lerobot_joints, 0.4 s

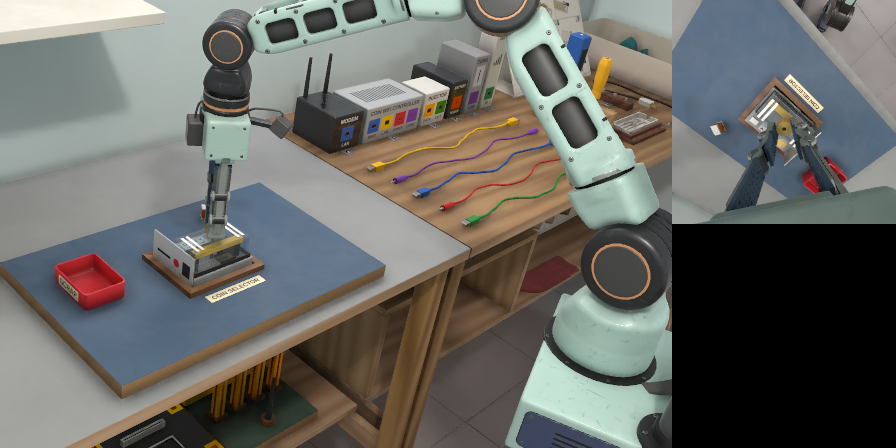R joints 14 41 29 80 -21 65 -20, 602 40 112, 0 -1 -100, -62 79 -1, 24. Torso joints 285. Camera 83 977 757, 29 -81 -50, -90 -41 15
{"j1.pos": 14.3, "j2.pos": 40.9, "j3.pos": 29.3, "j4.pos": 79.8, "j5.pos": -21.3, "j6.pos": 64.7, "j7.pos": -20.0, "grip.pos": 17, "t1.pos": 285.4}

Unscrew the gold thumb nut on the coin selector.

{"j1.pos": 19.6, "j2.pos": 43.4, "j3.pos": 38.7, "j4.pos": 80.0, "j5.pos": -28.6, "j6.pos": 66.1, "j7.pos": -54.8, "grip.pos": 0, "t1.pos": 285.8}
